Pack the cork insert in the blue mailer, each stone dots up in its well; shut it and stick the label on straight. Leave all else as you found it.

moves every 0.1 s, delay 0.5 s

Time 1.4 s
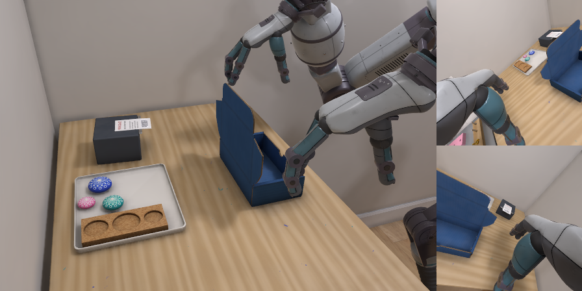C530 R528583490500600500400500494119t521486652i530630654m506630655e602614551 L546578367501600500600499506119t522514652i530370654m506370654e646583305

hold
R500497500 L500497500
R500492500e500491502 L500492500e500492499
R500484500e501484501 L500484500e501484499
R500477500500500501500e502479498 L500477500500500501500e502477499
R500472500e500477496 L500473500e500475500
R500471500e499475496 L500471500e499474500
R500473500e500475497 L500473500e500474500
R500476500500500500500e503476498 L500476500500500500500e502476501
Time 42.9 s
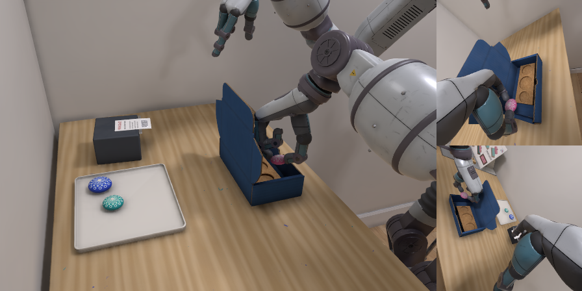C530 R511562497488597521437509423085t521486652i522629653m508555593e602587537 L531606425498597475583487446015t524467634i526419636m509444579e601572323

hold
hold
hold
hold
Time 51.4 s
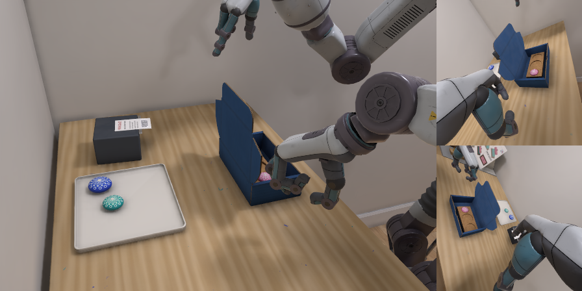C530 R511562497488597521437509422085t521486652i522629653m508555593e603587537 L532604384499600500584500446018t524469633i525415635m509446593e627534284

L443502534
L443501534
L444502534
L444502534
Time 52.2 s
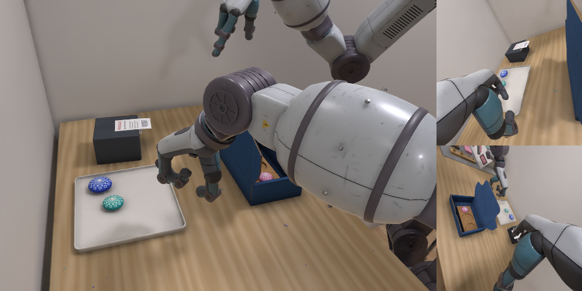C530 R511562497488597521437509423085t521486652i522629653m508555593e602586537 L481606397501600501584499446018t524469633i525415635m509446593e590557316

L447505533
L451510530
L465517522
L483523511
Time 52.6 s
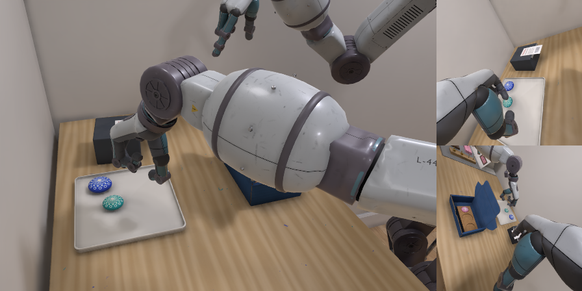C530 R511562497488597521437509423085t521486652i522629653m508555593e602587537 L458606411501600500584499446018t524469633i525415635m509446593e571557336

L496522502
L501512499
hold
hold
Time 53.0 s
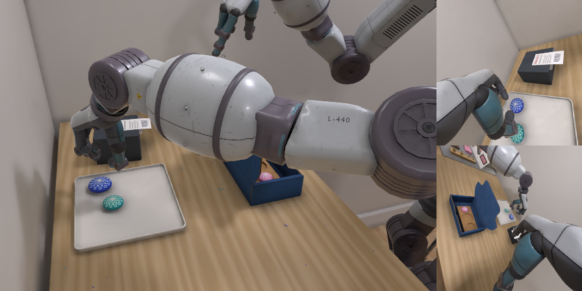C530 R511562497488597521437509423085t521486652i522629653m508555593e602586537 L436609424502600501584499446018t524469633i525415635m509446593e557553358

L500502501
hold
hold
hold
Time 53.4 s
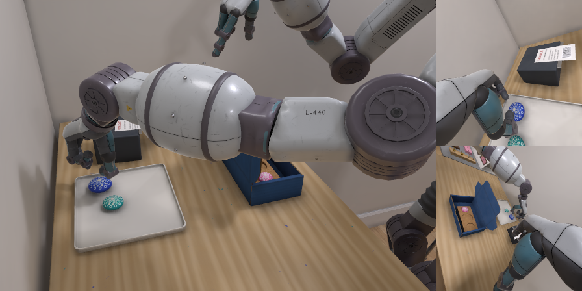C530 R511562497488597521437509422085t521486652i522629653m508555593e602587537 L434616425501600500584500446018t524469633i525415635m509446593e557554361

hold
hold
hold
hold
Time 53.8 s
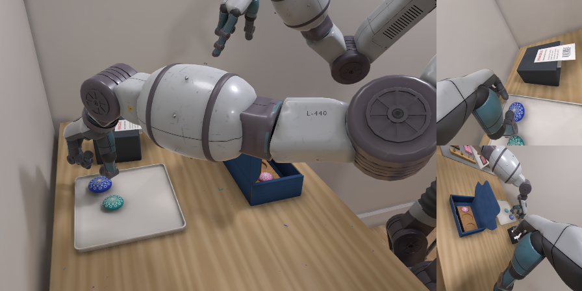C530 R511562497488597521437509422085t521486652i522629653m508555593e602587537 L434616425500600500584500446018t524469633i525415635m509446593e557555361

L500509500t500502500i500498500
L500517500t500506500i499494500
L500520500t499509503i498491503
L499515499t498510508i498492506
L500513499t496507508i498494506
L501512499t499504505i499496505
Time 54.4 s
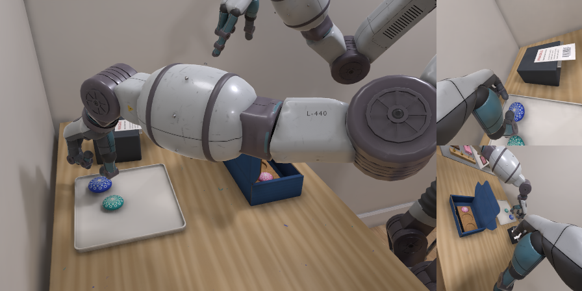C530 R511562497488597521437509422085t521486652i522629653m508555593e602586537 L434616425500600500584500446018t524469633i525415635m509446593e557555361

L501508500
L500503500t503500500
Lt501500500
hold
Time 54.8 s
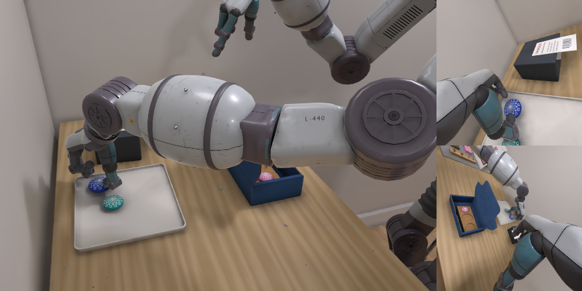C530 R511562497488597521437509422085t521486652i522629653m508555593e602587537 L434623425500600500584500446033t523479639i523405640m509446593e557557364

Lt500501501i499498501
Li499497501
Lt501502501
hold
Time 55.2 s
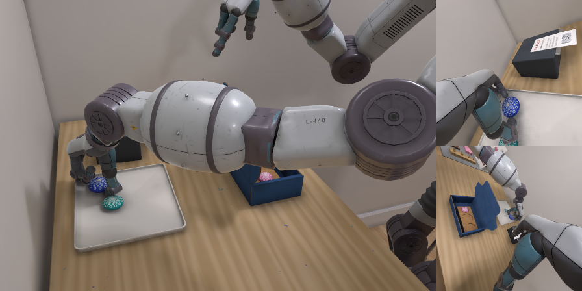C530 R511562497488597521437509422085t521486652i522629653m508555593e603587537 L434625425500600500584500446035t522480641i523404643m509446593e558557364

Li499496501
hold
hold
Lt502503501i499495501
hold
hold
Lt502504501i499495501
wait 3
Lt502498496i501501496
Lt502495492i502505492
hold
Lt500495495i501506495
Lt500496499i501505499
hold
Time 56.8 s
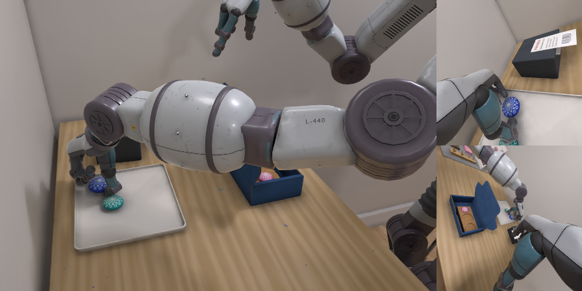C530 R511562497488597521437509422085t521486652i522629653m508555593e602587537 L434625425500600500584500446037t523481641i523402643m509446593e558557364

Lt500502502i500500501
Lt500500501i500502499m500500499
L500499500t500499501i500503499m500500497
L500492500t500497499i500504499m500501496
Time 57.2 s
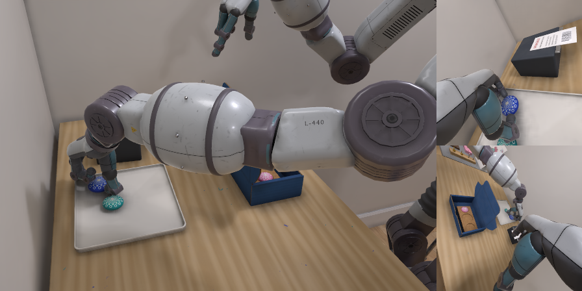C530 R511562497488597521437509422085t521486652i522629653m508555593e602586537 L434626425500600500584500446028t524475633i525408635m509446593e558557364

L502482499t501495497i501505499m500500496
L505470497i501504499m500500496e501493482
L516468490t500496498i500504499m500500497
L534477479t500501501i500499501m500500504
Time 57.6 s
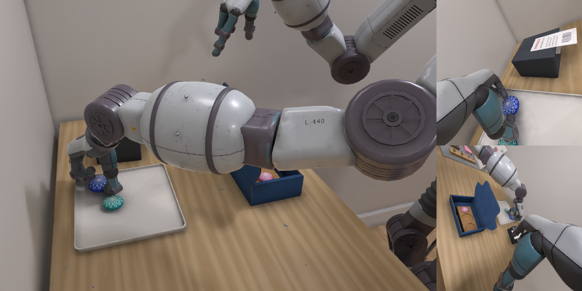C530 R511562497488597521437509422085t521486652i522629653m508555593e602587537 L434626425500600500584500446027t524475635i525410635m509445592e558557364

L534492480t500499501i500502501m500500506
Lt499497501i500504501
L502499499
Lt500495500i501505500m500500501
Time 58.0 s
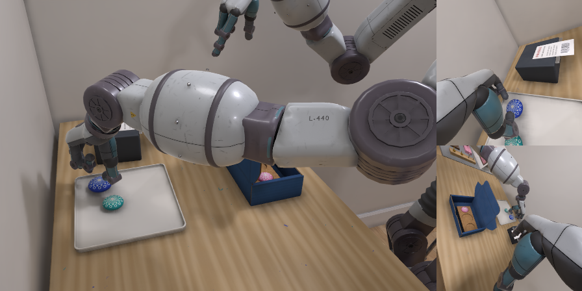C530 R511562497488597520437509422085t521486652i522629653m508555593e602587537 L437615423499600500584500446019t525470632i526416634m509446587e559555357

Lt500496500i500505500
hold
Lt500497500i500505500
Lt500497500i501505500
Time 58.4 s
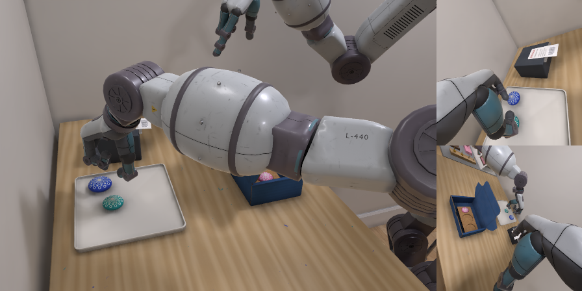C530 R511561497488597521437509422085t521486652i522629653m508555593e602587537 L445612418499600500584501446015t524468633i526419635m509446592e565558347

Lt500497500i501505500
Lt500497500i501505500
Lt500496500i500505500
Lt500496500i500505500
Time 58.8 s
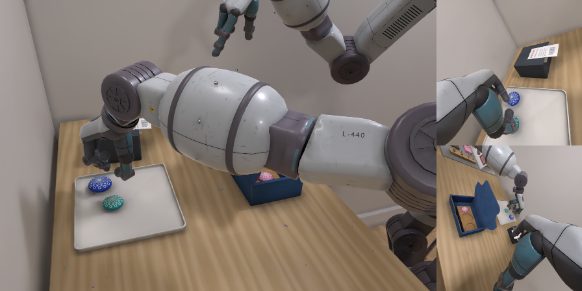C530 R511562497488597521437509422085t521486652i522629653m508555593e602587537 L445612418500600500584500446009t524464633i526424635m509446593e565558347

Lt500495499i500505500
Lt500495500
Lt500495500
Lt500496500
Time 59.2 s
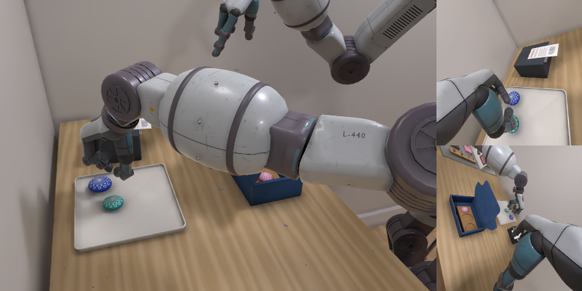C530 R511562497488597521437509422085t521486652i522629653m508555593e602587537 L445612418500600500584500446002t524460634i527430635m509446593e565558347

Lt500495500
Lt500495500
Lt500499499i500502499
Lt500499499m500500497
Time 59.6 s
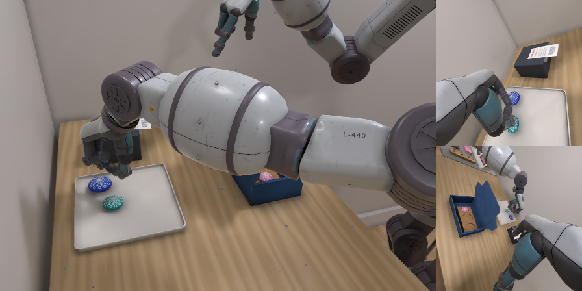C530 R511562497488597521437509422085t521486652i522629653m508555593e602587537 L445612418500600500584500446000t524454633i528435635m509446593e565558347

Lt501499498m500501496
hold
Lm500500496
Lt500498499
Lm500499497
hold
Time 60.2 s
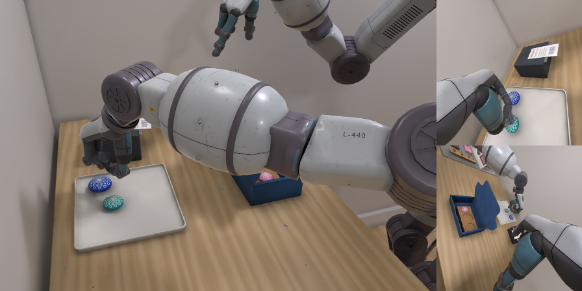C530 R511562497488597521437509422085t521486652i522629653m508555593e602587537 L445612418500600500584500446000t524452634i528435636m509446591e565558347

hold
hold
hold
hold
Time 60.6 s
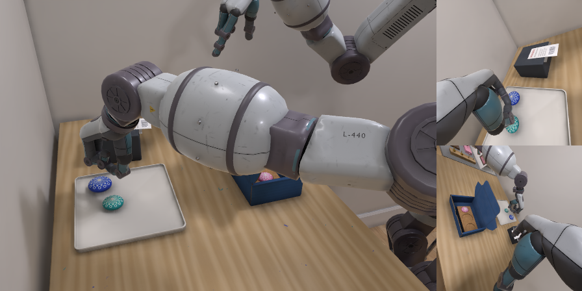C530 R511562497488597521437509422085t521486652i522629653m508555593e602587537 L445612418500600500584500446000t524452633i528435635m509446586e565558347

hold
L498501502
L488504508t500501501i500498501
L478507514t497513506i497485505m500500503
L474508517t497523508i496476507
L476507515t498524506i495472506
L486504509t499517503i497480503m500500505
L495501503t500510501
hold
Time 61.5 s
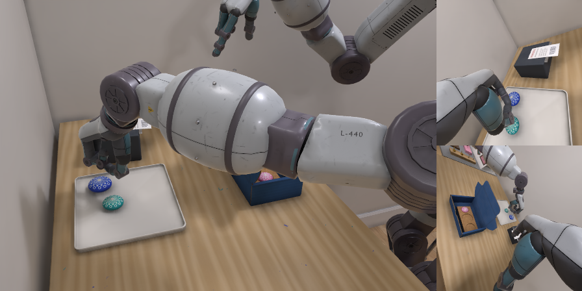C530 R511562497488597521437509422085t521486652i522629653m508555593e602587537 L442614420500600500584500446000t524452634i528434636m509446586e561557353

hold
hold
Lt501500500
hold
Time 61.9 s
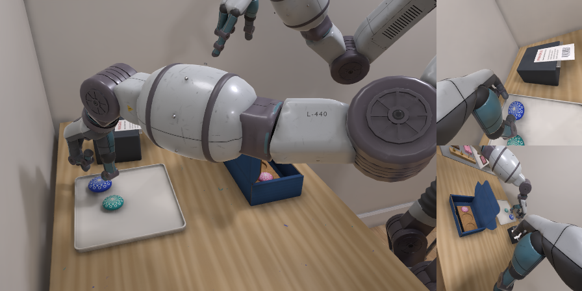C530 R511562498488597521437509422085t521486652i522629653m508555593e602587537 L434616425501600500584499446032t521477641i523404643m509446591e557555361

Lt501500500
hold
hold
hold
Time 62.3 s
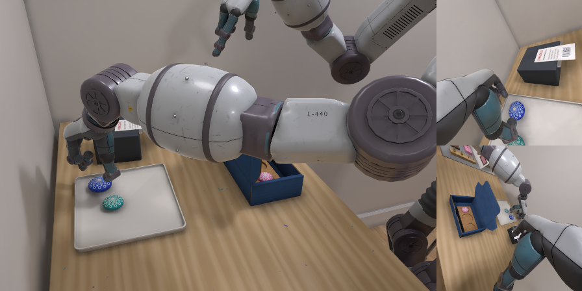C530 R511562497488597521437509422085t521486652i522629653m508555593e602587537 L434616425500600500584500446037t521481641i523402643m509446593e557555361

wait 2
L500509500
L499518500
L500521500
L499516500
L499513500
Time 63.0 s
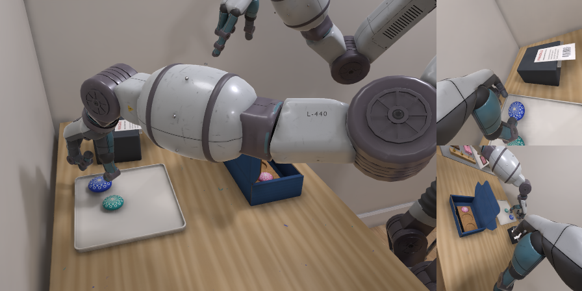C530 R511562497488597521437509422085t521486652i522629653m508555593e602587537 L434616425500600500584500446036t522481641i523402643m509446593e557555361

L500513500
L500508501
hold
hold
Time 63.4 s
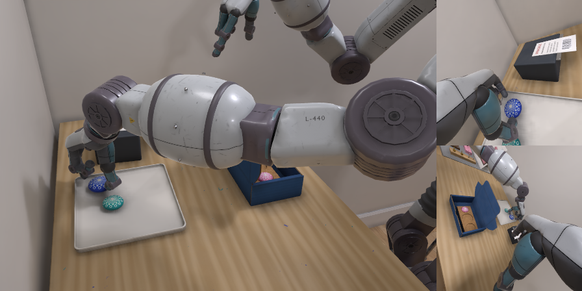C530 R511562497488597521437509422085t521486652i522629653m508555593e602587537 L434623425500600500584500446036t522481641i523402643m509446593e557556363

hold
Li500500501
Lt501501501
hold
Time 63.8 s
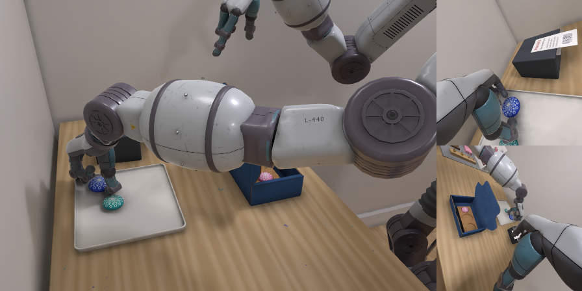C530 R511562497488597521437509422085t521486652i522629653m508555593e603587537 L434625425500600500585500447036t522481641i523402643m509446593e557557365

hold
hold
Lt501500501
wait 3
L501506500t502498497i501501497
Lt502495492i502504492
Li502505492
Lt501495495i501505495
Lt500496498i500505499
Lt499501502i500505500
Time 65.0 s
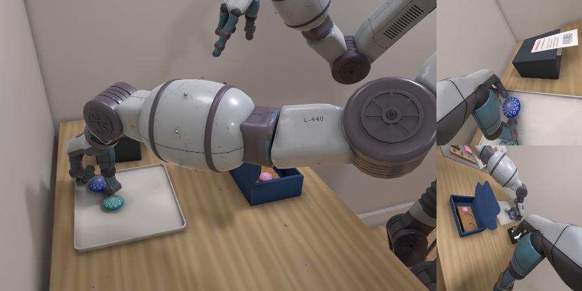C530 R511562497488597521437509422085t521486652i522629653m508555593e602587537 L434625425500600500585500447037t522481642i523403643m509446593e557557365

Lt500501502i500502499
Lt500497501i500503498m500500497
Lt501493500i501505498m500501496
hold
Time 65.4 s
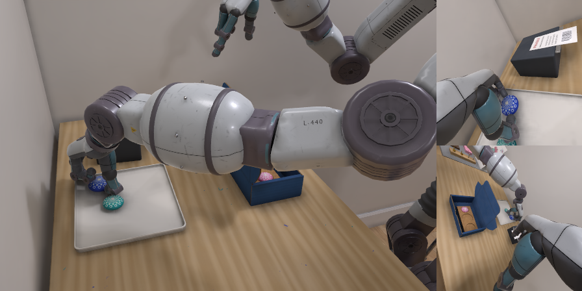C530 R511562497488597521437509422085t521486652i522629653m508555593e602587537 L434626425500600500584500446029t524476634i525408635m509446593e557557365

Lt501493497i501506499m500500496
Lm500500496
Lm500500496
Lt501492497i501508498m500500496
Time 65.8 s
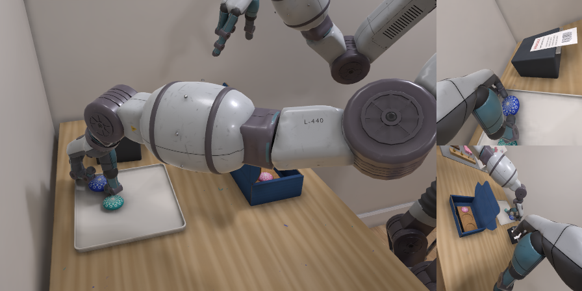C530 R511562497488597521437509422085t521486652i522629653m508555593e602587537 L434626425500600500584500446028t524476636i525410635m509446591e557557365

Lm500500496
hold
Lt501493498m500500497
L500502500t501494498i501506499m500499498
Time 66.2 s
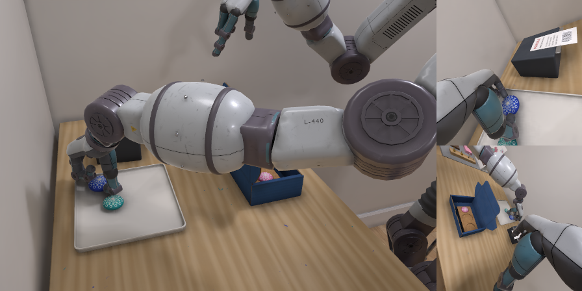C530 R511562497488597521437509422085t521486652i522629653m508555593e602587537 L434626425500600500584500446026t524475634i525410635m509446586e557557365

L500502501
hold
hold
hold
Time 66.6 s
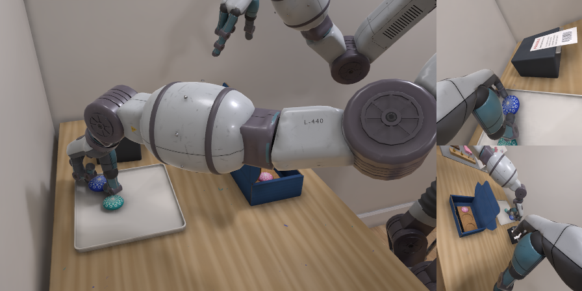C530 R511562497488597521437509422085t521486652i522629653m508555593e602587537 L434626425500600500584500446025t524474634i525411635m509446582e557557365

hold
hold
hold
hold
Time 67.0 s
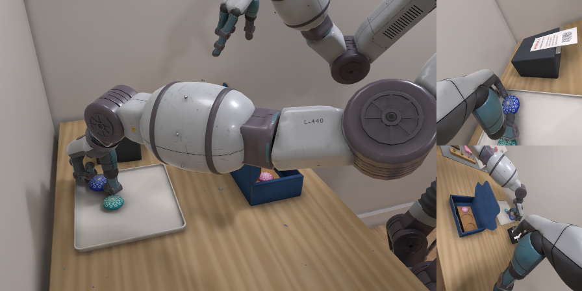C530 R511562497488597521437509422085t521486652i522629653m508555593e602587537 L434626425500600500584500446025t525474634i525411635m509445580e558557365

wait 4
L500501500
L500495500
L501486500
L504473498
L511465494i501508498m500499500
L529473482e518503458
L547486472e532509444
L556494466t500494498m500500499
L556493466
